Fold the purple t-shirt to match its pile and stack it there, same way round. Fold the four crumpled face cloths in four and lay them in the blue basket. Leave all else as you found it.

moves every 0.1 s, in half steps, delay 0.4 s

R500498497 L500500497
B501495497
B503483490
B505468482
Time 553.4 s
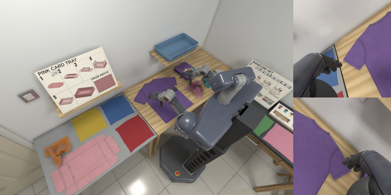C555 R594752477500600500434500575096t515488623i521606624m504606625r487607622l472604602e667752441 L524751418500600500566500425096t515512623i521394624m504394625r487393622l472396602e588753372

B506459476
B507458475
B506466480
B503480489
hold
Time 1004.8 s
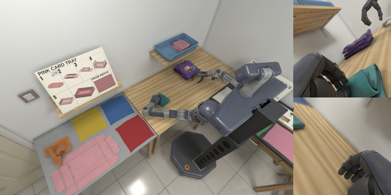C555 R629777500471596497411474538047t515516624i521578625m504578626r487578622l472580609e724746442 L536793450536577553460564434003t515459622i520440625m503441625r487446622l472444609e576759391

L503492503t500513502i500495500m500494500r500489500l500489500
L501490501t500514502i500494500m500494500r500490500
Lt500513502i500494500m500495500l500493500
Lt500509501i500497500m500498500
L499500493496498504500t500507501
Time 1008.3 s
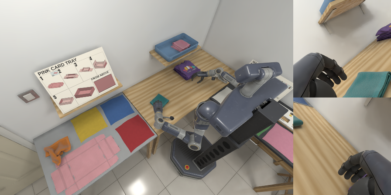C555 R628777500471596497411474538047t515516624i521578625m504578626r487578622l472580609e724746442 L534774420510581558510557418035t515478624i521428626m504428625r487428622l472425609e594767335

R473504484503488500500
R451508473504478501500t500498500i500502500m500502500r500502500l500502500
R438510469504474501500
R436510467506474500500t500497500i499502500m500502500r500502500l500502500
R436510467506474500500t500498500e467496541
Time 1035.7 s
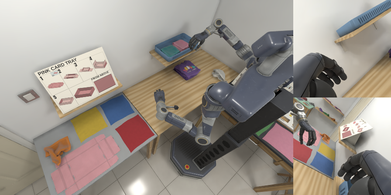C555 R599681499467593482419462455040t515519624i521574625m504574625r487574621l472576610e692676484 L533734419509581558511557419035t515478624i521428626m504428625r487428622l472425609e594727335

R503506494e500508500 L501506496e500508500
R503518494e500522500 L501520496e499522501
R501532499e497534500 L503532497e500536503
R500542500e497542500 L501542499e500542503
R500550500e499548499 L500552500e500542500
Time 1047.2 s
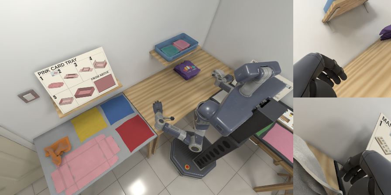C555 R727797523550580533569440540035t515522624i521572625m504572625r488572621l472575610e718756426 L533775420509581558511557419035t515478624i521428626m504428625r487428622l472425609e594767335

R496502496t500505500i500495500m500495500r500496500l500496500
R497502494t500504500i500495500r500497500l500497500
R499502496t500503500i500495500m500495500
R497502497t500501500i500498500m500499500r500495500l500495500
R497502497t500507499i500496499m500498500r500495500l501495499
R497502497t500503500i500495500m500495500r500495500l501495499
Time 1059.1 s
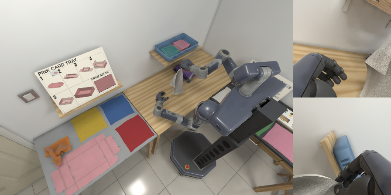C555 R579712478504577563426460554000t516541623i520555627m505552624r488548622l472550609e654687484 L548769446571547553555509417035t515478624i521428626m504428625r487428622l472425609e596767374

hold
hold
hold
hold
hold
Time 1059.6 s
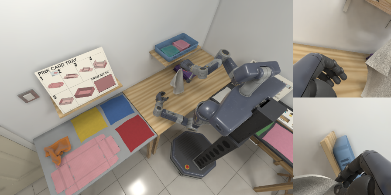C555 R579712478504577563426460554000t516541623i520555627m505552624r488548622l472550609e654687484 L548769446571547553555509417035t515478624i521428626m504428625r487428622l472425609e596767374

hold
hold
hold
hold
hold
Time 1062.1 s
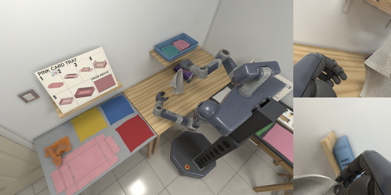C555 R579712478504577563426460554000t516541623i520555627m505552624r488548622l472550609e654687484 L548769446571547553555509417035t515478624i521428626m504428625r487428622l472425609e596767374

hold
hold
hold
hold
hold
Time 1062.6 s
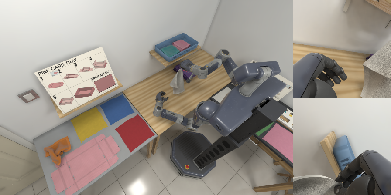C555 R579712478504577563426460554000t516541623i520555627m505552624r488548622l472550609e654687484 L548769446571547553555509417035t515478624i521428626m504428625r487428622l472425609e596767374

hold
hold
hold
hold
hold
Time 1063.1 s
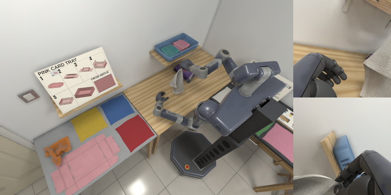C555 R579712478504577563426460554000t516541623i520555627m505552624r488548622l472550609e654687484 L548769446571547553555509417035t515478624i521428626m504428625r487428622l472425609e596767374

hold
hold
hold
hold
hold
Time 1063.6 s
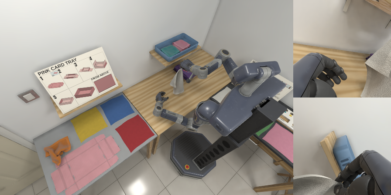C555 R579712478504577563426460554000t516541623i520555627m505552624r488548622l472550609e654687484 L548769446571547553555509417035t515478624i521428626m504428625r487428622l472425609e596767374

hold
hold
hold
hold
hold
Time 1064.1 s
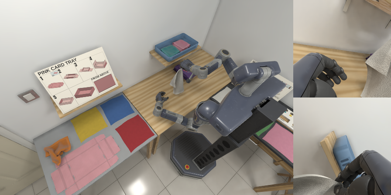C555 R579712478504577563426460554000t516541623i520555627m505552624r488548622l472550609e654687484 L548769446571547553555509417035t515478624i521428626m504428625r487428622l472425609e596767374

hold
hold
hold
hold
hold
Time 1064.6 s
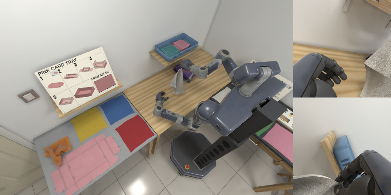C555 R579712478504577563426460554000t516541623i520555627m505552624r488548622l472550609e654687484 L548769446571547553555509417035t515478624i521428626m504428625r487428622l472425609e596767374

hold
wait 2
R503498500500502500500 L510498501500494500500e511504483
R507498501500506503500 L517496503501488499500e517508458
R510498501500508503500 L518492504501486499500e513510439
R510498501500506503500 L517496503500486500500e489512404
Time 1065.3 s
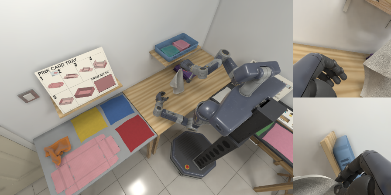C555 R579712478504577563426460554000t516541623i520555627m505552624r488548622l472550609e654687484 L548769447571547553556509418035t515478624i521428626m504428625r487428622l472425609e596767374

R508498503501506501500 L516494504500488500500e445508360
R508500506501508501500 L518488507503486500500e422492351
R508500506501510504500 L524486510503482497500e441480384
R511500506501512504500 L528492508503476494500e470480419
R516498507501514504500 L533490510503476497500
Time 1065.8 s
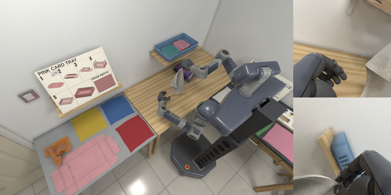C555 R581712479506577563431458559000t516541623i520555627m505552624r488548622l472550609e653688484 L552767449564547561565509425035t515478624i521428626m504428625r487428622l472425609e593770350

R517498508501514504500 L535488510503474497500
R516498507501512504500m500498499e499494499 L535486513503474497500
R514500506500512503500e503484500 L535486513503474497500
R513498507499512504500e501486499 L535486513503474497500
R513498507501512504500e501480499 L535486513503474497500
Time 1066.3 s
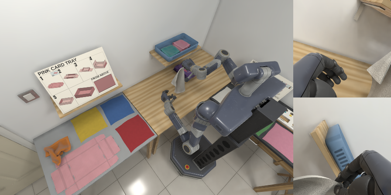C555 R584712481510577563439455565000t516541623i520555627m505552624r488548622l472550609e652688484 L559765452552544573579508439035t515478624i521428626m504428625r487428622l472425609e584765328

R513500507501510504500e503472497 L537486514501474499500
R510498504500508503500e501474496 L537488514501474499500
R508498503500508503500e501476496 L535488513503476497500
R507498501e503482497 L533488513503476497500
L530488513501478499500
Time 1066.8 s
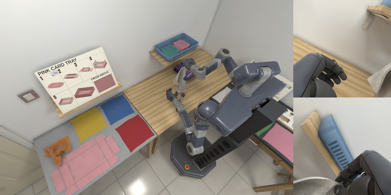C555 R587712484514577562449452571000t516540623i520555627m504552624r488548622l472550609e653683483 L568761456531541586593507463035t515478624i521428626m504428625r487428622l472425609e593765328

L528488511503480500500
L527490510503480500500
L523492508501482499500
L518492507501486499500
L513494504501492499500
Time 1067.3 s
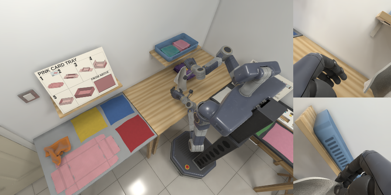C555 R588712484515577562451452573000t516540623i520555627m504552624r488548622l472550609e653679483 L575758460514539591598506482035t515478624i521428626m504428625r487428622l472425609e593767334

hold
hold
hold
hold
hold
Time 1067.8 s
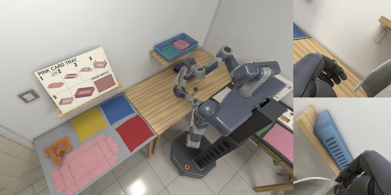C555 R588712484515577562451452573000t516540623i520555627m504552624r488548622l472550609e653679483 L578757462504537593600505493035t515478624i521428626m504428625r487428622l472425609e591769341

hold
hold
hold
hold
hold
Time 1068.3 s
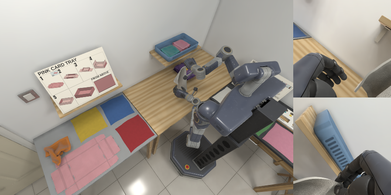C555 R588712484515577562451452573000t516540623i520555627m504552624r488548622l472550609e653679483 L578757461505538593600505493035t515478624i521428626m504428625r487428622l472425609e591769341

hold
hold
hold
L506500506500492500500
L508500514500484500500
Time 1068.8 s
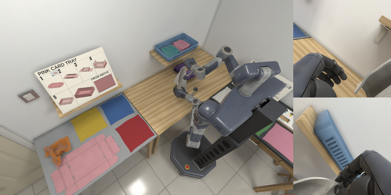C555 R588712484515577562451452573000t516540623i520555627m504552624r488548622l472550609e653679483 L578757461505538593600505493035t515478624i521428626m504428625r487428622l472425609e591769341

L510500518500482500500
L508500520500482500500
L510500518500482500500
L508498517500482500500m500501500l500501500
L501498518500486500500
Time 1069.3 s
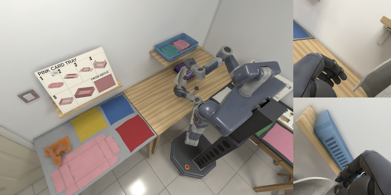C555 R588712484515577562451452573000t516540623i520555627m504552624r488548622l472550609e653679483 L579757464496538593600505502035t515478624i521428626m504428625r487428622l472425609e589770348

L493500521500490500500t500499500i500501500r500501500
L489500523500490500500t501495499i500503499l500501500
L489500523500490500500t500499500i500501500r500502500l500501500
L490500521500492500500t500496500i500502500m500502500
L490500518500492500500t500502501i500499501m500501500
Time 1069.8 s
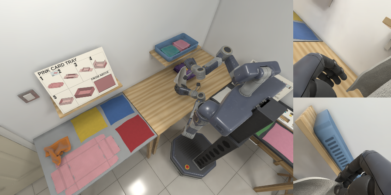C555 R588712484515577562451452573000t516540623i520555627m504552624r488548622l472550609e653679483 L579757470483538591598505517035t515478624i521428626m504429625r487428622l472426609e586769362

L494500511t500496500i500502500m500502500
Lt500502500i500499500m500501500
Lt500501500i500500499m501500500
Li500499500m500499500
Lt500499500i500501500m500501500r500504500l500504500
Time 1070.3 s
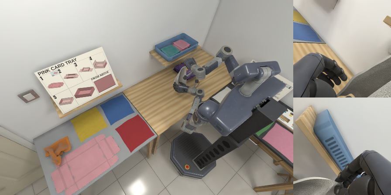C555 R588712484515577562451452573000t516540623i520555627m504552624r488548622l472550609e653679483 L576758476476538589597505524030t515475624i521430626m504430625r487430622l472427609e586768370

L500498497t500495499i500503500r500503500
Lt500498500i500503500m500503500
Lt500495499m500501499
Lt501491498i500504499m500503499r500503500l500503500
L500496497t500501500i499500500m500501500
Lt500497499i500503499m500502500
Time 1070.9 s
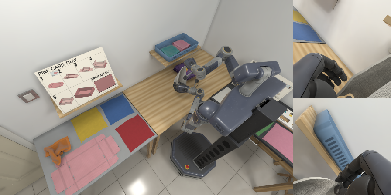C555 R588712484515577562451452573000t516540623i520555627m504552624r488548622l472550609e653679483 L576758475476538589597505524026t515473624i521432625m504432625r487433622l472431609e586768370

Lt499503502i500501501m500502501
Lt500498500i500501500m499500500
Lt501492498i500504499m500502499
Lt500499500i500501500m500501500r500503500l500503500
L501498496t500496499i500503500m501502500
Lt499502502i500502501m500503501
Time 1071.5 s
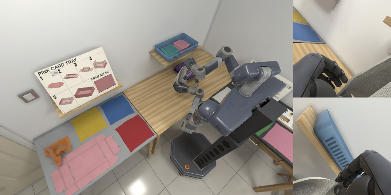C555 R588712484515577562451452573000t516540623i520555627m504552624r488548622l472550609e653679483 L576757475476538589597505524019t515469624i521435625m504435625r487435622l472433609e586768370

Lt500498500i500501500m500501500
Lt500502501i500501500m500502500
Lt500497499i500503499
Lt500499500i500503500m500504500r500503500l501503500
L500496497i500501500m499500500
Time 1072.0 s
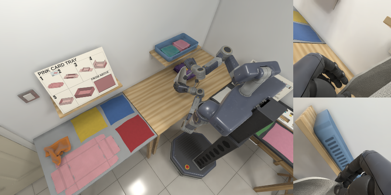C555 R588712484515577562451452573000t516540623i520555627m504552624r488548622l472550609e653679483 L576757475476538589597505524012t515465624i521439625m504438625r487438622l472436609e586768370

Lt500494498i500502499m500501499
Lt500501500i500499500m500501500r500504500l500504500
Lt500495498i500503499m500503499r500504500l500504500
Lt501491497i500505499m500504499
Lt501487496i500507498
hold
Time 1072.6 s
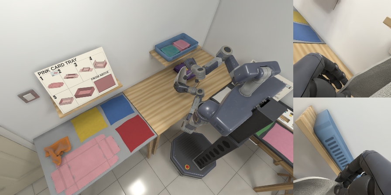C555 R588712484515577562451452573000t516540623i520555627m504552624r488548622l472550609e653679483 L576757475476538589597505524006t515462623i521442624m504440625r487442622l473440609e586768370

Lm500502499
Li499507498m500503499r500501500l500501500
Lt501490496
hold
Lr500501500l500501500
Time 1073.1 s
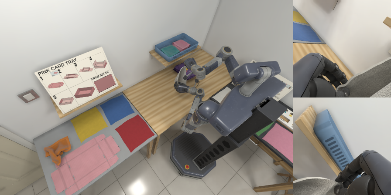C555 R588712484515577562451452573000t516540623i520555627m504552624r488548622l472550609e653679483 L576757475476538589597505524001t516459622i521443624m504443624r487445622l473443609e586768370

Lm501503499
hold
hold
R500500497499498501500 L496498493499504501500t501489496r500501500
R501504496497496503500e511492503 L490496487496508504500
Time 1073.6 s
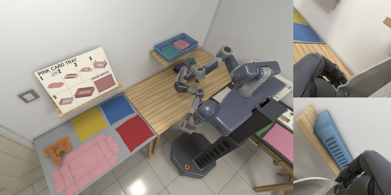C555 R588712484515577562451452573000t516540623i520555627m504552624r488548622l472550609e653679483 L576757475476538589597505524000t516459622i520443625m504444624r487447622l473445609e586768370

R501506496494494503500e517486503 L486496480496512507500
R501504496493492504500 L483494477496514507500i500508497l500501500
R503506494492490506500e525498506 L484494476496514507500
R504510496492490506500 L483492477494516508500
R503510497492490506500 L480492475493518510500
R501512496492488506500 L479492473493518510500
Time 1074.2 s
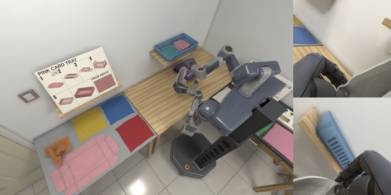C555 R588713484509581559449454572000t516540623i520555627m504552624r488548622l472550609e656678484 L573756471483540590598511514000t516459623i521443625m504444624r487447622l473445609e586769362

R500512494490488507500 L480490472493518510500
R501512493490488507500 L479490470493520510500
R501514493490488507500 L479490470493522510500
R500516494490488507500 L479488470493522510500
R500514494489488508500 L479486470492522511500
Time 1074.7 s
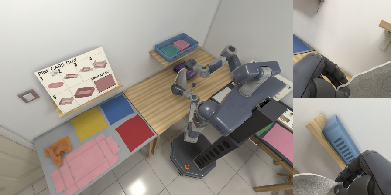C555 R588717483499586552444457570000t516540623i520555627m504552624r488548622l472550609e664680486 L568754464494545589598520496000t516459623i521443625m505444624r487447622l473446609e590770348

R500516492489486508500 L477486472492522511500
R499518493489486508500 L477486472492522511500
R499518493489486508500e538538504 L479486470490522513500
R499518493490486507500 L480486472490522513500
R499520490490486507500 L482484473492524511500
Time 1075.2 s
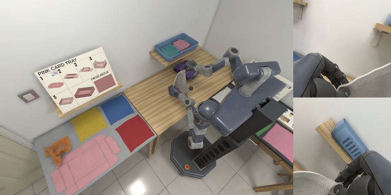C555 R587721481488589543439459568000t516540623i520555627m504552624r488548622l472550609e673687488 L562752457507551586593527476000t516459623i521443625m505444624r487447622l473446609e595768337

R499520490489486508500 L482484473492524511500
R497520492489486508500 L483482475492522511500
R497520492490488507500 L484484476492522511500m500502500
R496520490490488507500 L486484477492522511500
R496520490490488507500 L484484479492522511500
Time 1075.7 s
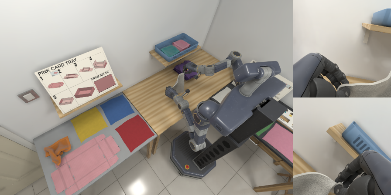C555 R586727479476592531433461563000t516541623i520555627m504552624r488548622l472550609e683696488 L557748450518560578582534455000t517459623i521444625m505444624r487447622l473446609e597767336

R496518490490488507500 L486484480492520508500m500502499
R496518490492488506500e521518493 L489484480493518507500
R497518492492490506500e518512493 L490486482494518508500
R496516490492492506500e517518494 L489486483494516508500
R494514492494492506500 L490488484493514507500
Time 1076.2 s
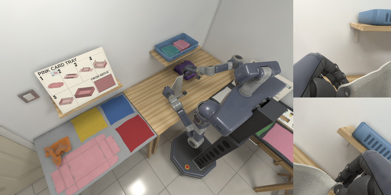C555 R584733476467592519428462559000t516541623i520555627m504552623r488548622l472550609e691704486 L553744444526568569568537437000t517459623i521444624m504445624r487447622l473446609e596769346

R496512493494492506500 L493488487493514507500
R497510494493492504500 L494490489494512506500
R500506494 L496494493497508503500
R500502494 L499496496
hold
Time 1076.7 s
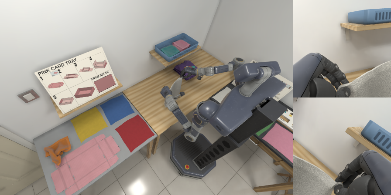C555 R583737474461592509425463555000t516541623i520555627m504552623r488548622l472550609e695708485 L550740439531574559554538425000t517459623i521444624m504445624r487447622l473446609e590770358

hold
hold
hold
hold
hold
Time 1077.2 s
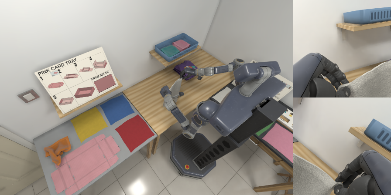C555 R582738474460591507425463554000t516541623i520555627m504552623r488548622l472550609e696709484 L549740439532575558552537423000t517459623i521444624m504445624r487447622l473446609e589770361

hold
hold
hold
hold
hold
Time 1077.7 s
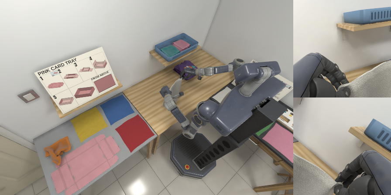C555 R582738474460591507425463554000t516541623i520555627m504552623r488548622l472550609e696709484 L549740439532575558552537423000t517459623i521444624m504445624r487447622l473446609e589770361

hold
hold
hold
hold
hold
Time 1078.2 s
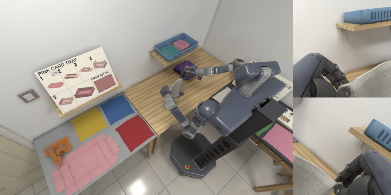C555 R582738474460591507425463554000t516541623i520555627m504552623r488548622l472550609e696709484 L549740439532575558552537423000t517459623i521444624m504445624r487447622l473446609e589770361

hold
hold
hold
hold
hold
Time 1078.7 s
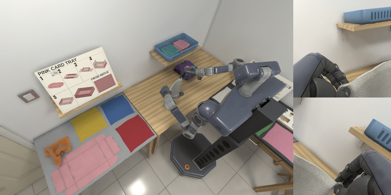C555 R582738474460591507425463554000t516541623i520555627m504552623r488548622l472550609e696709484 L549740439532575558552537423000t517459623i521444624m504445624r487447622l473446609e589770361

hold
hold
hold
hold
hold
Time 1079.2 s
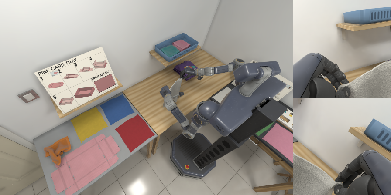C555 R582738474460591507425463554000t516541623i520555627m504552623r488548622l472550609e696709484 L549740439532575558552537423000t517459623i521444624m504445624r487447622l473446609e589770361

hold
hold
hold
hold
hold
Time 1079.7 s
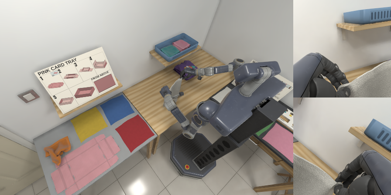C555 R582738474460591507425463554000t516541623i520555627m504552623r488548622l472550609e696709484 L549740439532575558552537423000t517459623i521444624m504445624r487447622l473446609e589770361

hold
hold
R496508504499500499500 L496508501499500499500
R492516508499500496500 L490516507496500499500
R489518508497500494500 L487518510494500497500
R489518508496500496500 L489516508496500496500
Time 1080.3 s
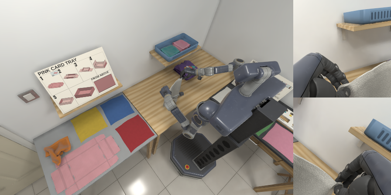C555 R582738474460591507425463554000t516541623i520555627m504552623r488548622l472550609e696709484 L549740439532575558552537423000t517459623i521444624m504445624r487447622l473446609e589770361

R490518510496500496500 L490516507496500496500
R489518508497500494500 L489518508496500499500
R484520513499500496500e482496504 L484520513496500499500
R480522517497500497500e482496504 L480522517496500499500
R479524518496500496500 L479524518496500499500
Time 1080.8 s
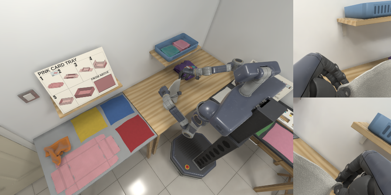C555 R580743477464593504423468556000t516541623i520555627m504552623r488548622l472550609e693710485 L546745441534576555553532422000t517459623i521444624m504445624r487447622l473446609e587769363

R479524518497500494500 L479524518496500499500
R479522518499500496500 L479524518496500499500
R479522518497500497500 L479524518496500499500
R479524518496500496500 L479524518496500499500
R480524520497500494500 L480524517496502499500
